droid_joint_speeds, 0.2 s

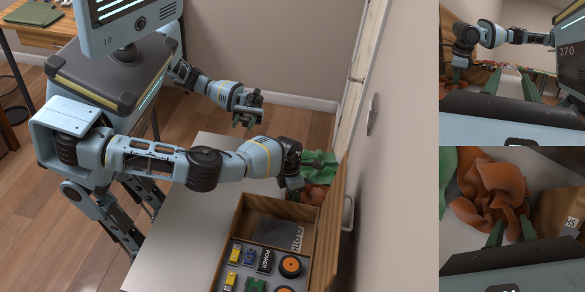R joints 103 -4 -104 50 76 -72 28, 617 4 39, 22 -11 -97, 50 -84 21, 35. L joints 23 39 -12 98 144 -76 -96, 388 198 154, 1 -97 26, -100 -1 -1, 44. Torso joints 437. Base. Camera 642 -878 1096, -22 69 -69, 96 29 -2

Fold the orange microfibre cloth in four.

[-0.04, -0.03, 0.00, -0.08, -0.01, 0.03, -0.04, 0.68, 0.00, 0.00, 0.00, 0.00, 0.00, 0.00, 0.00, 0.60, 0.000, 0.000, 0.000, 0.00]
